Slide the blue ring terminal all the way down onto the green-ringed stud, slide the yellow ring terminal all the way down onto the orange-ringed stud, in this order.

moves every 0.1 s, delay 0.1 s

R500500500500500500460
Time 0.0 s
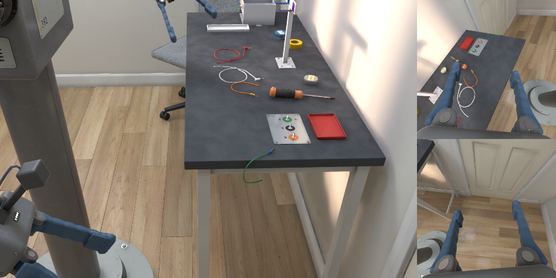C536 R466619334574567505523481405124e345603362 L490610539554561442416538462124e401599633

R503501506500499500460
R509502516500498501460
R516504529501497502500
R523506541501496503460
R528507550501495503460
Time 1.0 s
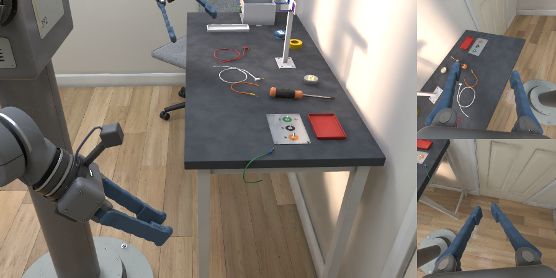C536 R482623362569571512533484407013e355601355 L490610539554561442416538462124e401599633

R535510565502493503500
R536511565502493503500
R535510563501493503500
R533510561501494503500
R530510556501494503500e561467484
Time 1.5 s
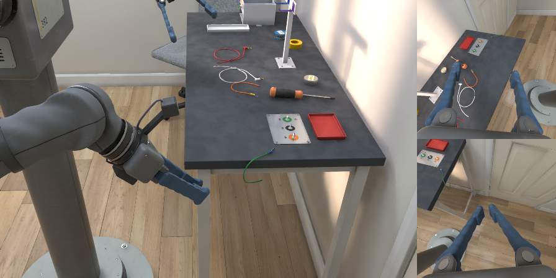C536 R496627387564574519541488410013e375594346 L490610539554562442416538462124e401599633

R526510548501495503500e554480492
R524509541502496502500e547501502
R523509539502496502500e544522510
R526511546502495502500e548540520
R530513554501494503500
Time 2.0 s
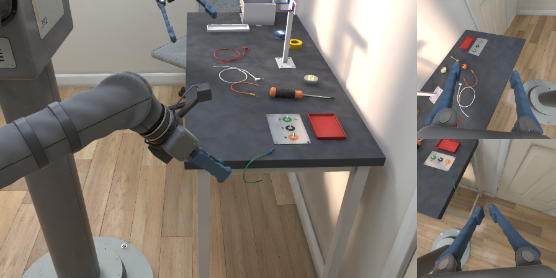C536 R506631404560576524547491412013e396588343 L490610539554562442416538462124e401599633

R534515561501493503500
R535516564501493504500
R535517565501493504500
R535519565501494503500
R534521564501494503500
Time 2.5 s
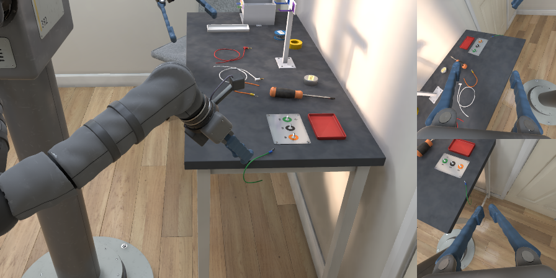C536 R519637427554579530555495416013e419605355 L490610539554562442416538462124e401599633

R534524562501494503500
R533528560501494503500
R531531558501494503500
R527533551501495503500
R523533543501496502500
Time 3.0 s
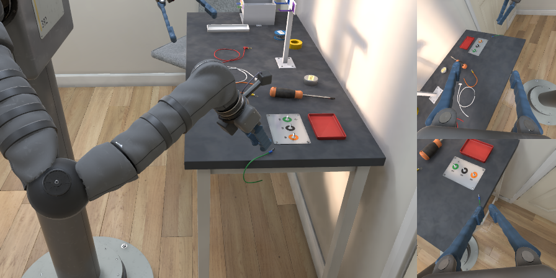C536 R533647451547581536562499421013e438614374 L490610539554562442416538462124e401599633

R517529531
R512524521
R507515511
R503509505
hold
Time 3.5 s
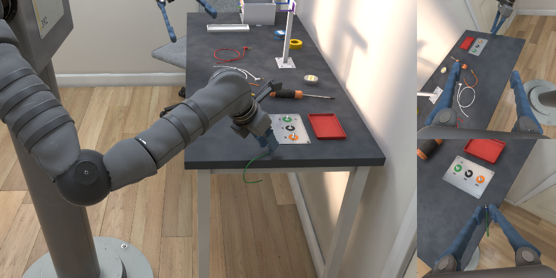C536 R539657461545581537564500423013e445619385 L490610539554561442416538462124e401599633

hold
hold
hold
R500502500500504500500e501497497
R501505499500508500500e501495496
R501508499500510500500e501495495
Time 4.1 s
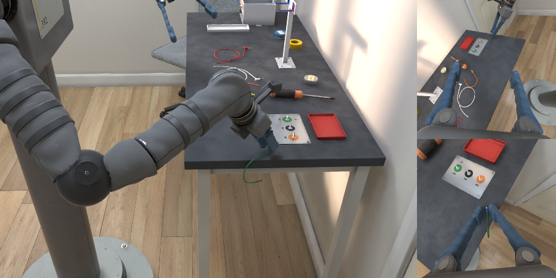C536 R539658461545581537563500422013e445619386 L490610539554561442416538462124e401599633

R501510499500509500500e501497497
R500510500e500497497
R500509501e501497497
R500508500e500498497
R500506500500500500487
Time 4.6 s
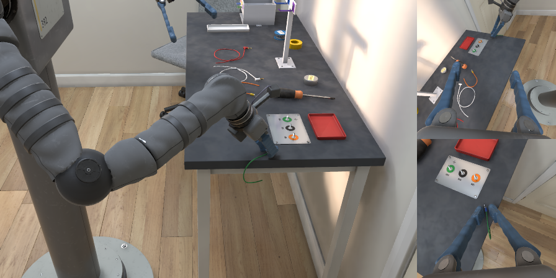C536 R539661461549581532555500417013e445618385 L490610539554561442416538462124e401599633

R500504500
R500504500500500500500
hold
R500504500
hold
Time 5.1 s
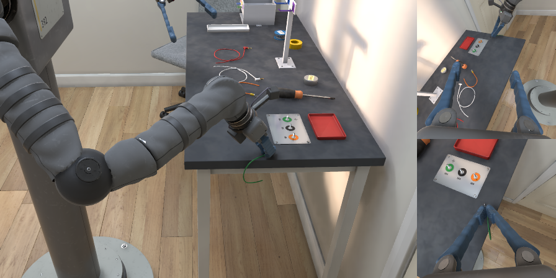C536 R539662461549581532555500416000e445617384 L490610539554561442416538462124e401599633

hold
R500497498500502500500
R500492496500505500500
R501486490500512500500e504491493
R501481486500518500500e510477486
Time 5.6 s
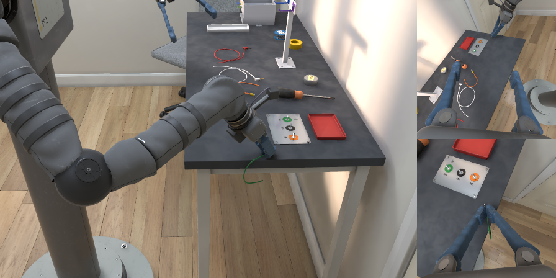C536 R539661461550581531553500415000e445617384 L490610539554561442416538462124e401599633

R501481481500522500500e519458478
R501482479500524500500e526441475
R501481480500525500500e532428479
R501478482500526501500e535424489
R501469487500527501500e535427500
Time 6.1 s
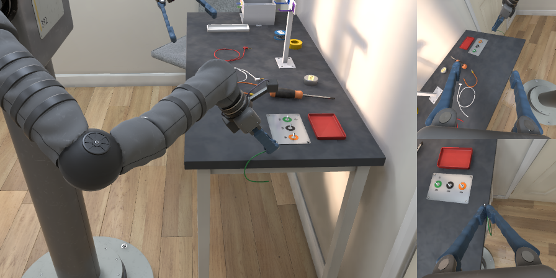C536 R539654454557580515526500403000e452602377 L490610539554561442416538462124e401599633

R502461491500527501500e534434510
R502453501500527501500e534437521
R503450513500526501500e536438534
R503457533500523501500e540439552
R505468550500520501500e540442569
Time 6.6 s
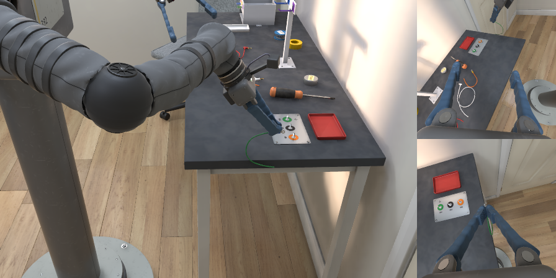C536 R540638454559581495491501400000e465576380 L490610539554561442416538462124e401599633

R506482563499518500500e538449585
R508494569499517500500e531457595
R510508569499516500500e523469600
R514519567500515500500e514483601
R518529563500512500500e506505593
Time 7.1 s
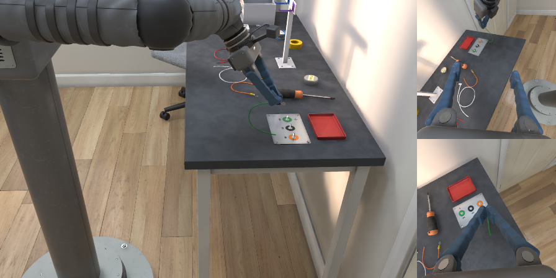C536 R543634477555581481467500405000e479557411 L490610539554562442416538462124e401599633

R520536559500508500500e500524583
R520541552
R517542545
R514538534501500499500
R509531523
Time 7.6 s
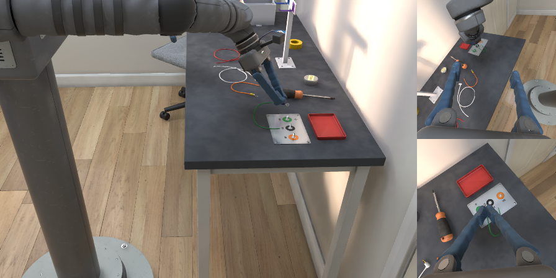C536 R551648498553581475458499409000e480564444 L490610539554562442416538462124e401599633

R506524513
R503518507
R502512504
R501508502
R501504501
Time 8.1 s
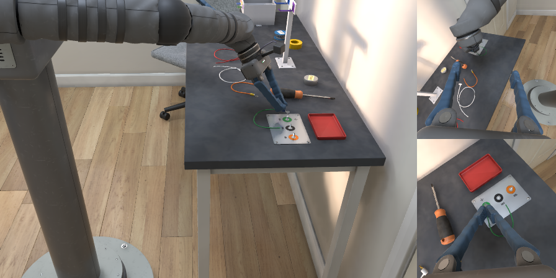C536 R553656503554581475458500409000e478573452 L490610539554561442416538462124e401599633

hold
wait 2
R500501500
R500502499
R500504499
R499504499
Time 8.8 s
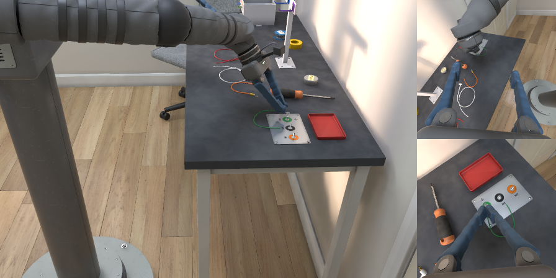C536 R553657503554581476459500409000e477574453 L490610539554561442416538462124e401599633

R499505499
R500505500
hold
hold
R500501501
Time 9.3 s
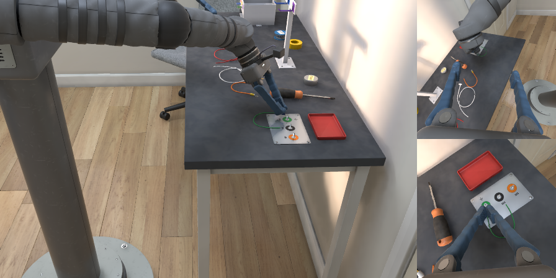C536 R553659503554581476459500409000e477575453 L490610539554561442416538462124e401599633

R500501501
hold
R500502501
hold
hold
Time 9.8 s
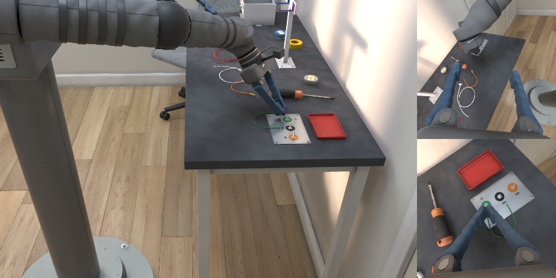C536 R553659504554581476459500409000e477576453 L490610539554561442416538462124e401599633

hold
hold
R499502500
R499503500
R499505499
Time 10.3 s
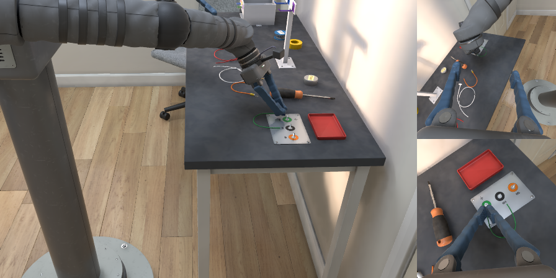C536 R553659504554581476458500409000e477576454 L490610539554561442416538462124e401599633

R500505499
R500505499
R500504500500500500513
hold
hold
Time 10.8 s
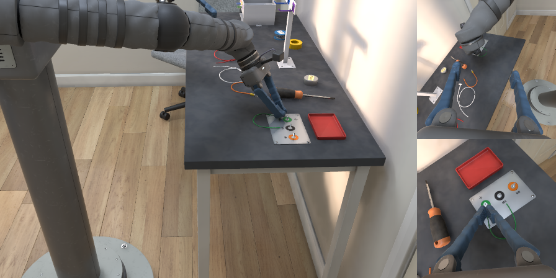C536 R553661503554581476458500409000e477577454 L490610539554561442416538462124e401599633

hold
hold
hold
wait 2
R501498498
R504495497
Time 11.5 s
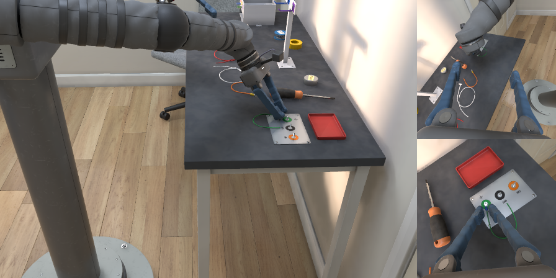C536 R553661504554581476459500409013e477577454 L490610539554561442416538462124e401599633

R509492496
R514491495
R516493494
R516495494500500500495
R513497496
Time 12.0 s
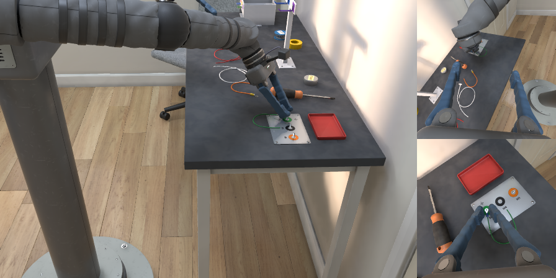C536 R557659502554581476458500409013e477576454 L490610539554561442416538462124e401599633

R509499497
hold
hold
hold
hold
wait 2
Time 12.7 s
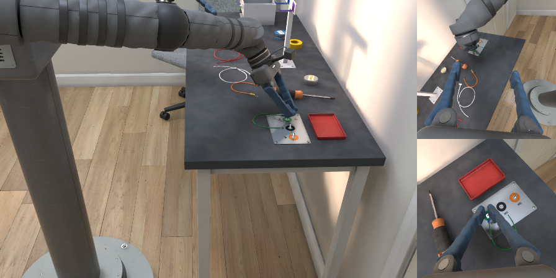C536 R560658501554581476458500409006e476577455 L490610539554561442416538462124e401599633

hold
R500501499
R500502499
R500504499
R500505500
R500506500
R500506500
R500506500
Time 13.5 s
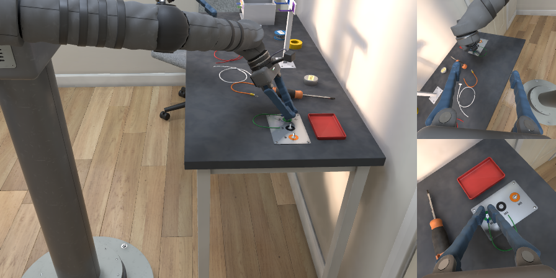C536 R560660500554581476458500409006e476578455 L490610539554561442416538462124e401599633

hold
R500503500
hold
hold
hold
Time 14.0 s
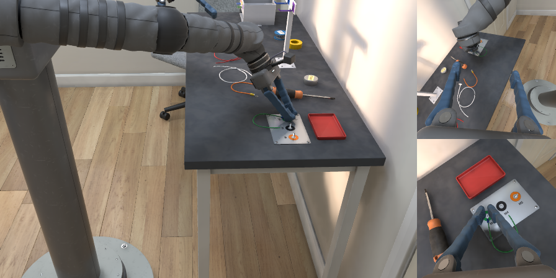C536 R560661500554581476458500409006e476579455 L490610539554561442416538462124e401599633

R500491500500500500507 L501500500500500500460
R500479500 L501501500500500500460
R499462496500499500500 L503502500500499501460
R495450490500497500540 L504503500500498501460
R488449475500494500540 L507505500500497502460
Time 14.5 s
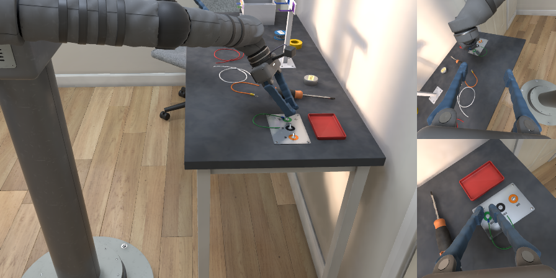C536 R560655500554581476459500409018e477575453 L491610539554562442416538462084e401599633

R480455460500490501540 L510507499499496502460
R474467446500488501540 L515509499499495503460
R469478438500486501540 L520513500499493505460
R467485435500486501537 L526516500499491506460
R465488433500486501500 L530520500498489508460
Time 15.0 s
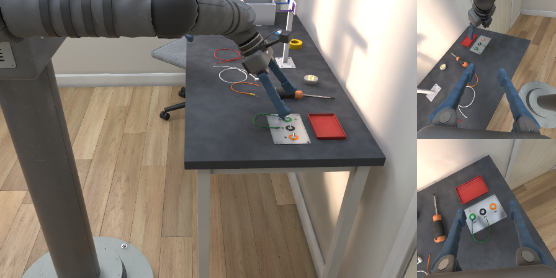C536 R552640483557580484472500404114e481559427 L496613539555563445417534456045e405601631

R465489433500486501500 L536525500498487509469
R465489433500485501500 L541530500498484510500
R465490433500485501500 L546536499498482511500
R466489433500485501500e457487417 L549541499498480512500
R465490433499486501500e450489421 L550546499497479513500
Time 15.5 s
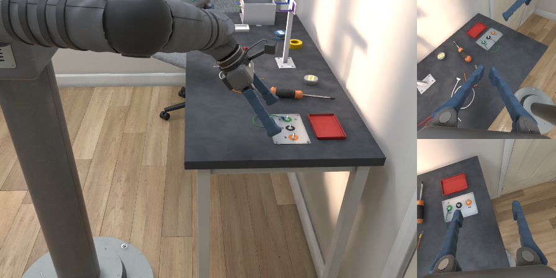C536 R538635458559580495492501400124e473552392 L511624539556569453423522440013e416609624

R465490433499486501500e443491424 L548549500497478514500
R465490433500486501500e436496426 L544553500497478514500
R465490433500485501500e428499430 L539556500497479514500e529514470
R466489434500485501500e422502435 L532555500498480513500e525505479
R466489434500485500500e417506442 L525551501498483510500e520502485
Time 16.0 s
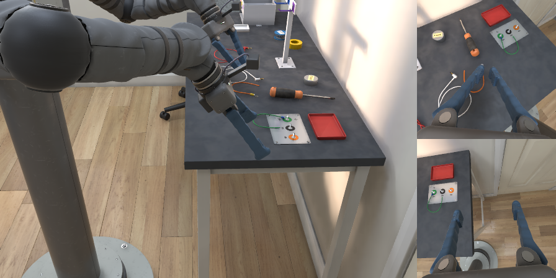C536 R525631432559581507511500401124e451549362 L528644539553577465440505420013e429618611

R466489435500486500500e413515448 L517541501499488507500
R467489437501486500500e412521457 L510531501
R471491445500488500500 L505520500
R476492455500490500500
R485495471 L501505500500499500500
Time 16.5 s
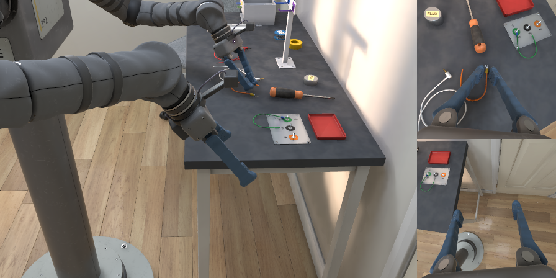C536 R512627408557581517529500404124e418554343 L534657539551581471451500413013e434619606

hold
R497499494 L500500500
hold
hold
hold
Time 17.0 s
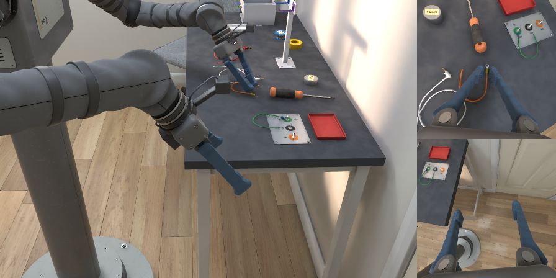C536 R509626402556581519533500406124e407557340 L534658539551581471451500413013e434620605

L499502499500496500500
L499505498500493500500e501500499
L498508497500492500500e501499500
L499508498500493500500e502497502
L499508499e502496503
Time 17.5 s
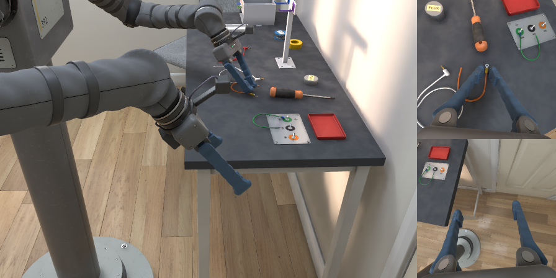C536 R509626402556581519533500406124e407557340 L534660538553581475457500410013e434620605

L499508500e501496503
L500507500e501497503
L500506500500500500487
hold
L500503500
